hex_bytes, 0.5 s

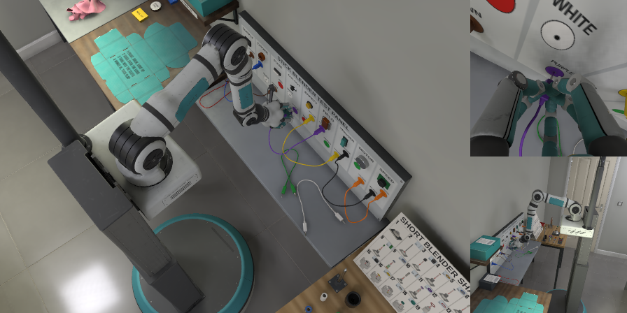R 93 1548 967, 62 68 39, 33 23 -92, 6, tips 0 -11 140, 6 -3 138, 5 7 139, -4 13 142, -12 -10 142. Base. Camera 1692, -6 89 45, 100 7 0

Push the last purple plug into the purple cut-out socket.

83D7E9844800800800DEE80088A77776A83C73579E77C73387077F71A89984971A800800800
